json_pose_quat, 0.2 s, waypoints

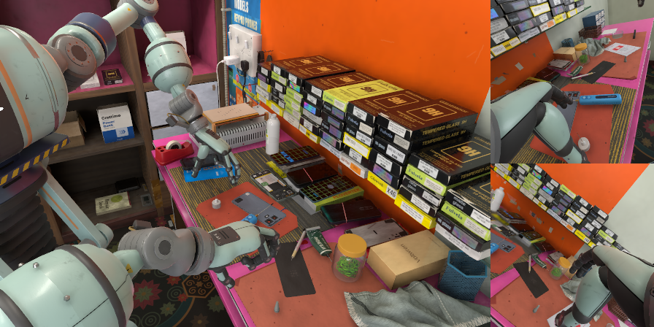R 547 42 194, 21 27 -94, 54 76 35, 72, tips 15 3 124, 24 90 125, 6 91 125, -10 40 66. L 323 382 107, 1 -26 -96, -100 -9 2, 96, tips 15 12 123, 24 -105 125, 7 -106 126, -10 -40 66. Camera 687 -360 671, -29 79 -53, 94 34 0
{"right": {"position": [0.547, 0.042, 0.194], "rotation": [0.060, 0.301, 0.937, 0.166], "gripper": 0.072, "thumb": [0.015, 0.003, 0.124], "index": [0.024, 0.090, 0.125], "middle": [0.006, 0.091, 0.125], "ring": [-0.010, 0.040, 0.066]}, "left": {"position": [0.323, 0.382, 0.107], "rotation": [0.095, 0.733, -0.667, 0.093], "gripper": 0.096, "thumb": [0.015, 0.012, 0.123], "index": [0.024, -0.105, 0.125], "middle": [0.007, -0.106, 0.126], "ring": [-0.010, -0.040, 0.066]}}

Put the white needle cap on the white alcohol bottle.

{"right": {"rotation": [0.059, 0.302, 0.937, 0.163], "ring": [-0.010, 0.041, 0.065]}, "left": {"position": [0.324, 0.381, 0.097], "rotation": [0.097, 0.733, -0.667, 0.092], "gripper": 0.088, "thumb": [0.015, 0.004, 0.124], "index": [0.024, -0.096, 0.126], "middle": [0.007, -0.097, 0.126]}}
